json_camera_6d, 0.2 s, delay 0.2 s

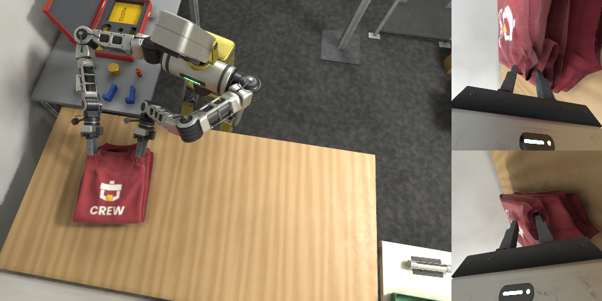R -585 8 1306, -2 99 15, 1 -15 99, 35. L -378 16 1308, -24 96 16, 13 -13 98, 36. Base. Camera 2104, 1 -37 -93
{"right": {"position": [-0.585, 0.008, 1.306], "rotation": [-1.000, -0.025, 0.006, 0.010, -0.150, 0.989], "gripper": 0.035}, "left": {"position": [-0.378, 0.016, 1.308], "rotation": [-0.961, -0.261, 0.095, 0.131, -0.127, 0.983], "gripper": 0.036}, "base": [0.000, 0.000, 0.000]}

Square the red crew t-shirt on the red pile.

{"right": {"position": [-0.585, 0.021, 1.304], "rotation": [-1.000, -0.025, 0.006, 0.009, -0.150, 0.989], "gripper": 0.035}, "left": {"position": [-0.380, 0.031, 1.306], "rotation": [-0.961, -0.260, 0.095, 0.131, -0.127, 0.983], "gripper": 0.036}, "base": [0.000, 0.000, 0.000]}
